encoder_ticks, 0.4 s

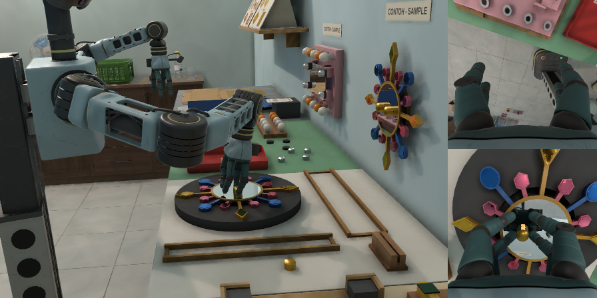R joints 69 55 -73 105 -91 100 150, 418 -228 59, -22 3 -98, 17 99 -1, 19, tips 19 -18 131, 19 18 131, -19 18 131, -19 -17 131. L joints 152 84 -132 112 103 -106 118, 383 394 227, 0 0 -100, 0 -100 0, 112, tips 19 66 131, 19 -66 131, -19 -66 131, -19 66 131. Torso joints 710. Base. Camera 53 -1240 488, 31 90 -29, 94 -34 -4
2833,2672,1218,3247,1015,3181,3749,19,19,-18,131,19,18,131,-19,18,131,-19,-17,131,3782,3002,541,3326,3220,842,3390,112,19,66,131,19,-66,131,-19,-66,131,-19,66,131,710,0,0,2048

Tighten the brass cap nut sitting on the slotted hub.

2818,2691,1235,3258,1029,3147,3907,19,19,-18,131,19,18,131,-19,12,130,-19,-10,128,3782,3002,541,3326,3220,842,3390,112,19,66,131,19,-66,131,-19,-66,131,-19,66,131,710,0,0,2048
